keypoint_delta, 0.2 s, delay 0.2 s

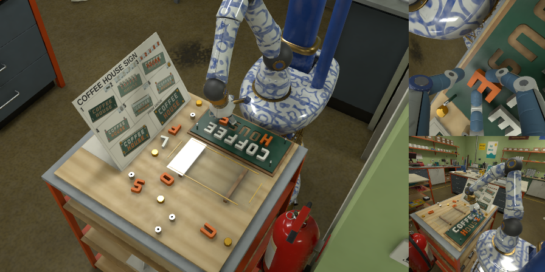R 95 1158 1012, 21 91 37, -40 42 -81, 34, tips 0 -29 146, 20 11 147, -20 11 147. Base. Camera 1209, 1 79 62, 100 -1 0

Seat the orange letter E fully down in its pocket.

R500500500494507487506493513i493498498m506499498 B500500500
